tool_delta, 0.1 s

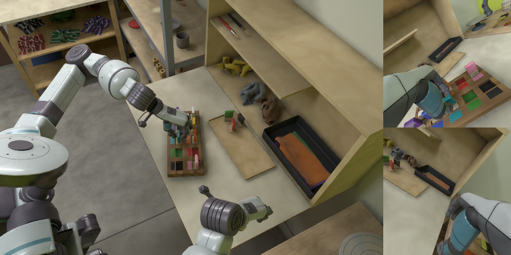R 167 940 339, 0 100 0, 90 0 43, 74, tips 21 10 153, 30 105 154, 5 106 155. L -59 1012 733, 5 100 0, -100 5 -5, 15, tips 21 -40 153, 30 -75 155, 5 -75 155. Base. Camera 1088, 0 80 61, 100 0 0

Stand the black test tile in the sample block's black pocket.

Rt500500500i500500500m500500500 L500500500500500500503t500501500i500498500m500498500 B500500500
